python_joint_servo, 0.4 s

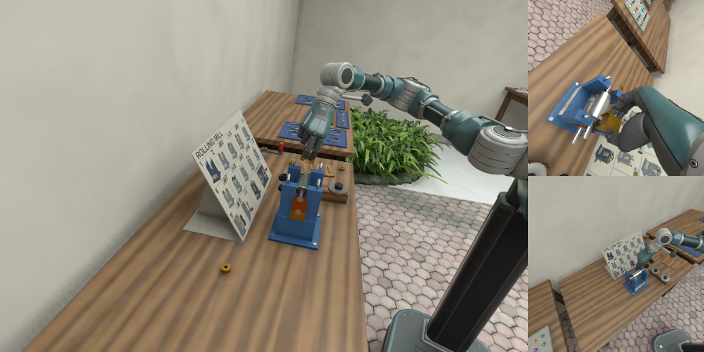R joints 79 133 -68 103 111 -73 -47, 190 -603 1011, -10 -25 -96, 96 23 -16, 24, tips 15 27 124, 24 66 125, 6 66 125, -10 42 56, -22 42 51. Torso joints 604. Base. Camera 944 -334 1362, -76 -42 -49, -52 85 8
arm.servo_j([1.378, 2.330, -1.189, 1.803, 1.943, -1.275, -0.814])
arm.gripper.move(0.024)
arm.move_thumb(0.015, 0.027, 0.124)
arm.move_index(0.024, 0.066, 0.125)
arm.move_middle(0.006, 0.066, 0.125)
arm.move_ring(-0.010, 0.042, 0.056)
arm.move_little(-0.022, 0.042, 0.051)
torso.move(0.604)
base.move(0.000, 0.000, 0.000)

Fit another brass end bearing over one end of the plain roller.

arm.servo_j([1.400, 2.323, -1.236, 1.811, 1.945, -1.258, -0.867])
arm.gripper.move(0.009)
arm.move_thumb(0.016, 0.048, 0.117)
arm.move_index(0.022, 0.053, 0.121)
arm.move_middle(0.005, 0.056, 0.121)
arm.move_ring(-0.011, 0.042, 0.057)
arm.move_little(-0.021, 0.042, 0.051)
